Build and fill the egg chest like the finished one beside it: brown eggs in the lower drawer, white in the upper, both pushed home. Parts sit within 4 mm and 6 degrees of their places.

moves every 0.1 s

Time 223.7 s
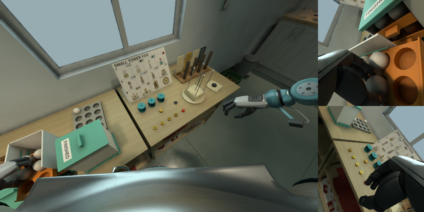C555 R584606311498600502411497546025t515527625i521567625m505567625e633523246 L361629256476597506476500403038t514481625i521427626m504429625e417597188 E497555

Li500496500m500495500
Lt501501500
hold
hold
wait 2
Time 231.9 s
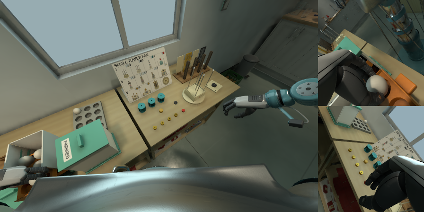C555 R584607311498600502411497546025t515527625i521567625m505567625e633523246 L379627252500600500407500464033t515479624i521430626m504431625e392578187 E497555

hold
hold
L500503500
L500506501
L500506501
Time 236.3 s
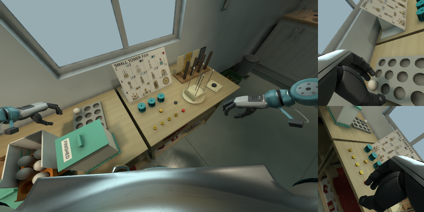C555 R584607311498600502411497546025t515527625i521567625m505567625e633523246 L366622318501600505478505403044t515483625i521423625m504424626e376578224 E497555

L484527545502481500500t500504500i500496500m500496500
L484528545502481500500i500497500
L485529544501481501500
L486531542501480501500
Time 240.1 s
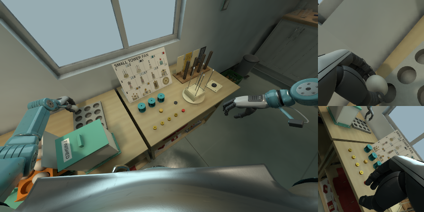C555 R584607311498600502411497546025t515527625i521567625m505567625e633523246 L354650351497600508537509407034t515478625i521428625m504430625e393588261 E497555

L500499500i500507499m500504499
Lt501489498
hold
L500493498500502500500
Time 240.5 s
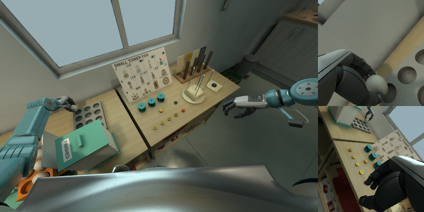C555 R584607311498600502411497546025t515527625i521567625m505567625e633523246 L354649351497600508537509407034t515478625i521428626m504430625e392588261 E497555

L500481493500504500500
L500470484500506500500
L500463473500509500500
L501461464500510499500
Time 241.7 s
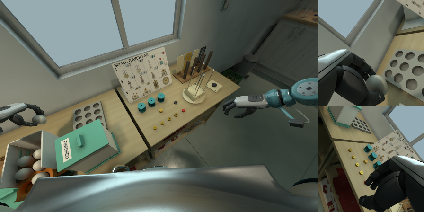C555 R584606311498600502411497546025t515527625i521567625m505567625e633523246 L357612310499600509503509400034t515478625i521428626m504430625e377576212 E497555

L505488447499508499500
L506495446499508499500
L507501445499508500500
L509505444500507500500
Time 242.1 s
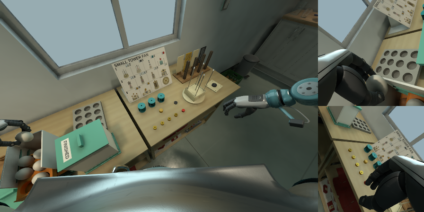C555 R584606311498600502411497546025t515527625i521567625m505567625e633523246 L360607284500600509489509401034t515478625i521428626m504430625e386579196 E497555

L509507444500507499500
L509509445499507499500
L509511445499508500500
L509514448500508500500
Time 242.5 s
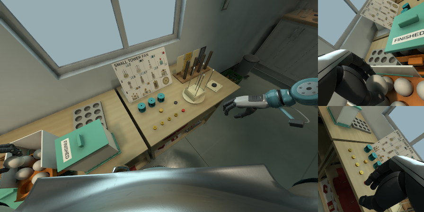C555 R584606311498600502411497546025t515527625i521567625m505567625e633523246 L364611261501600509478509403034t515478625i521428626m504430625e399581182 E497555

L509517453500507499500
L507521463499506499500
L505523475499506500500t500489498
L502524487
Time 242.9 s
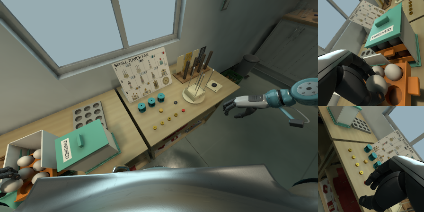C555 R584606311498600502411497546025t515527625i521567625m505567625e633523246 L367619245502600509469509405034t515478625i521428626m504430625e409581176 E497555

L501524495500502500500
L500519499
hold
hold
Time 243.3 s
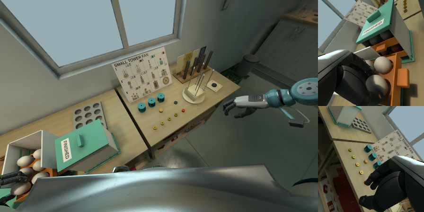C555 R584606311498600502411497546025t515527625i521567625m505567625e633523246 L367627244503600509467509406034t515478625i521428626m504430625e411583176 E497555

hold
L501504500
L501509500
L501508500
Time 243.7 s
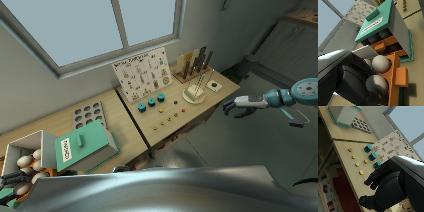C555 R584606311498600502411497546025t515527625i521567625m505567625e633522246 L367629244503600509467509406034t515478625i521428626m504430625e411584177 E497555

L500504500t500492499i500506499m501503499
Lt500497500i500502500m500501500
L500501500t500501500i500499500m500499500
Lt500501500i500498500m500498500
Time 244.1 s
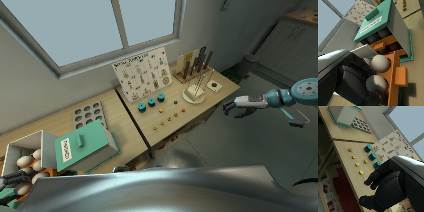C555 R584606311498600502411497546025t515527625i521567625m505567625e633522246 L367629244503600509467509406037t515480625i521427626m504429626e411584177 E497555

Lt500502500i500498500m500498500
Lt500502500i500497500m500497500
Lt500504500i500496500m500496500
Li500498500m500496500
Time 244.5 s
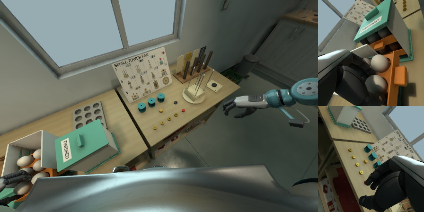C555 R584606311498600502411497546025t515527625i521567625m505567625e633523246 L367629244503600508467509406043t515483625i521423626m504425626e411584177 E497555

Lt500502500
Lt500500499
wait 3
L500489500
L501478500
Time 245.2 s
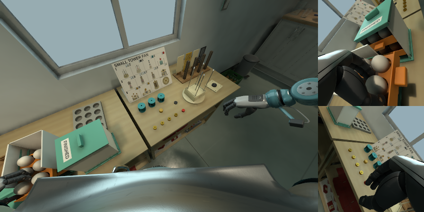C555 R584606311498600502411497546025t515527625i521567625m505567625e633523246 L367628244503600509467509406045t515483624i521423626m504423626e411584176 E497555

L503477497499502500500
L506484493499503501500
L511494485499504501500
L516502477499504500500e520501492
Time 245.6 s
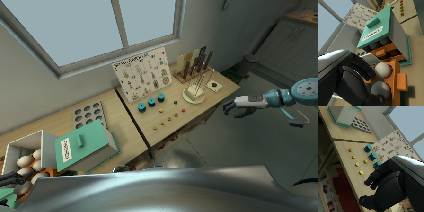C555 R584606311498600502411497546025t515527625i521567625m505567625e633523246 L370621241502600507464507407045t515483624i521423626m504423626e412581173 E497555

L520513470498505500500e529507494
L522522466497505501500e532505493
L520529465497505501500
L517531467497505501500
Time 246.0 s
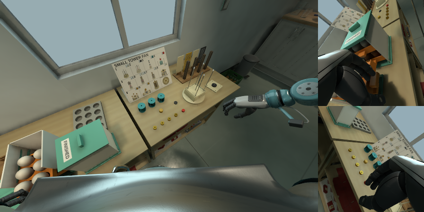C555 R584606311498600502411497546025t515527625i521567625m505567625e633523246 L378629227501600504457504410045t515483624i521423626m504423626e425582170 E497555

L511526477497504501500
L506518488498503501500
L500511498498503500500
L497506505
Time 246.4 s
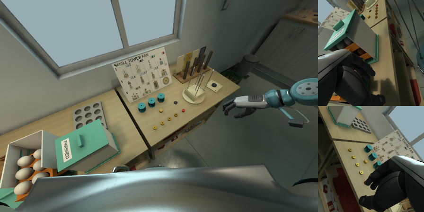C555 R584606311498600502411497546025t515527625i521567625m505567625e633523246 L381638221500600501452501412045t515483624i521423626m504423626e429583169 E497555

L495502508
L495500508
L495500507
L496500507
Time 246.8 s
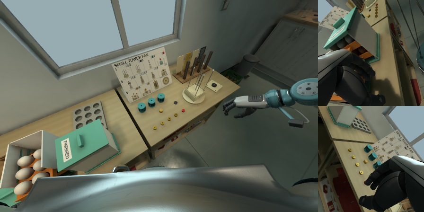C555 R584606311498600502411497546025t515527625i521567625m505567625e633523246 L379638224500600500452500412045t515483624i521423626m504423626e425584171 E497555

L496500507
L495500509
L494500510
L493500511
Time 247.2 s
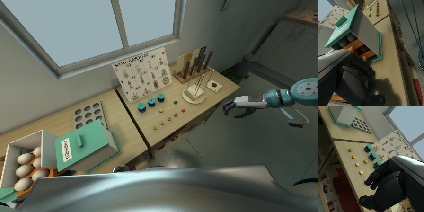C555 R584606311498600502411497546025t515527625i521567625m505567625e633523246 L377638227500600500452500412045t515483624i521423626m504424626e423585173 E497555

L493500511
L493500511m500500499
L494500510
L494500509
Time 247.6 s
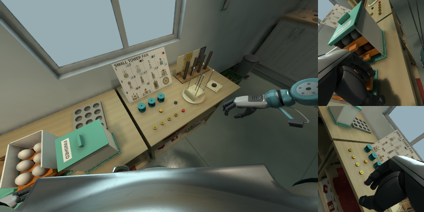C555 R584606311498600502411497546025t515527625i521567625m505567625e633523246 L375638232500600500452500412044t515483624i521423626m504424625e419586175 E497555

L495500508
L496499506
L498499504
Lm500499501
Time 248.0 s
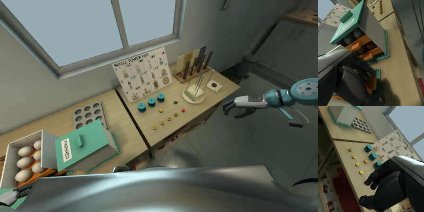C555 R584606311498600502411497546025t515527625i521567625m505567625e633523246 L373638234500600500452500412044t515483624i521423626m504424625e416586176 E497555

hold
hold
L499501501m499499500
L499501502
L498500502
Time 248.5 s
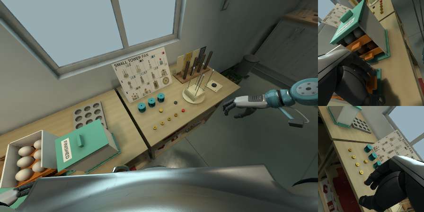C555 R584606311498600502411497546025t515527625i521567625m505567625e633523246 L373638235500600500452500412044t515483624i521423626m504424625e416586176 E497555

L498500502
hold
hold
hold
E507499
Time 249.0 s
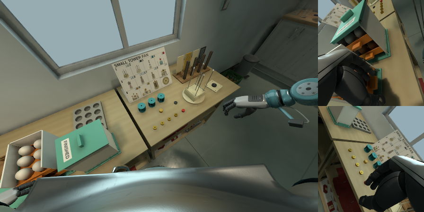C555 R584606311498600502412497547025t515527625i521567625m505567625e633523246 L372638235500600500452500412045t515483624i521423626m504424625e416587177 E497555

E526496
E555492
Lm500499501 E587487
E616482
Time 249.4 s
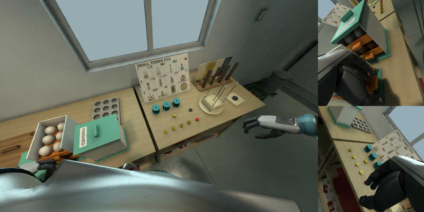C553 R602607286498600503427497568025t515527625i521567625m505567625e632524210 L378639267500600500431500428045t515483624i521423626m504423626e404587200 E512553

E637479
Lm501499500 E649477
E651477
Lm500500499 E643478
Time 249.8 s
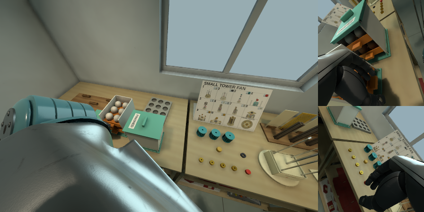C548 R616609221500600503474497597025t515527625i521567625m505567625e601525141 L416641326500600500403500476045t515483624i521423626m505423626e403589255 E544548

E625481
E598485
Lm500501500 E565490
hold
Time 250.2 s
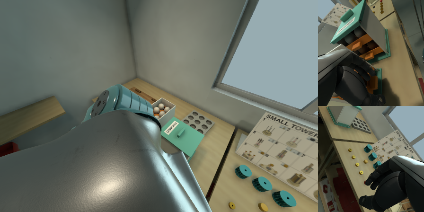C543 R598610166502600503524497597025t515527625i521567625m505567625e546527103 L472642353500600500403500525045t515483624i521423626m504424625e426591297 E573543

hold
hold
hold
hold
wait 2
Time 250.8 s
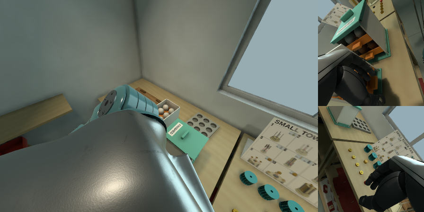C543 R596611163502600503526497596025t515527625i521567625m505567625e542527101 L476643354500600500404500528044t515483624i521423626m504424625e428591299 E574543

L495497495t500496501i500506500m500505500
L490494491500498500500
L487494494500493500500t500495500
L486496500500489500500i500503500m500501500
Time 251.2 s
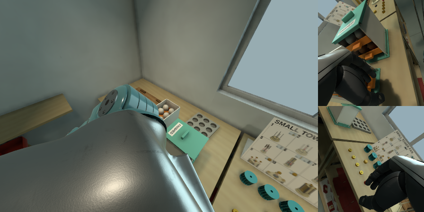C543 R596611163502600503526497596025t515527625i521567625m505567625e542527102 L472640352500600500402500522035t515479625i521429626m504429625e427589295 E574543

L485499510500485500500t500493499i500504499m500502500
L484501520499483500500t500499500i500500499m500501500
L486503528500482500500i500498500
L489505533500482500500m500499500
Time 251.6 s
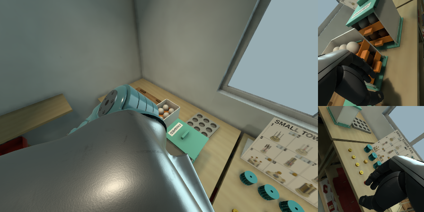C543 R596611163502600503526497596025t515527625i521567625m505567625e542527101 L466641361500600500400500497032t515476624i521430625m504430625e427590295 E574543

L494506536500481500500
L497507539501481500500
L500509545501480500500
L503511550501479501500
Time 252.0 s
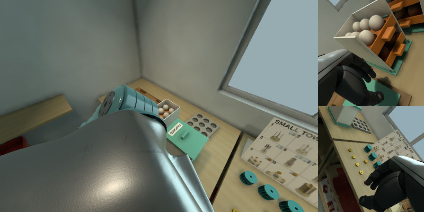C543 R596611163502600503526497596025t515527625i521567625m505567625e542527102 L465645379501600500405501468033t515477624i521429625m504429625e431592303 E574543

L506513551501478501500
L507514550501477501500
L506517543501477500500
L505520534501479500500
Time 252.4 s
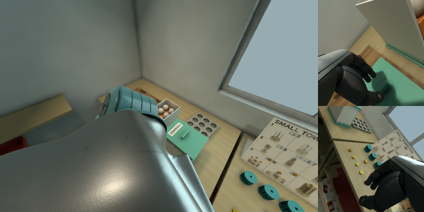C543 R596611163502600503526497596025t515527625i521567625m505567625e542527101 L467650397501600500418501442033t515477624i521429625m504429625e439595315 E574543

L503519522500484500500
L502515511500489501500
L501509504
hold
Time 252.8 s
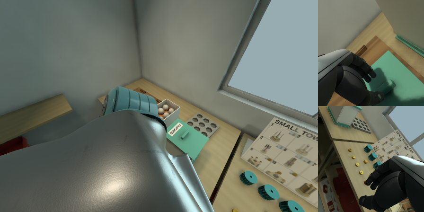C543 R596611163502600503526497596025t515527625i521567625m505567625e542527101 L468656403500600500429500429033t515477624i521429625m504429625e444597318 E574543

L500501500501500500500
hold
L500500499
hold
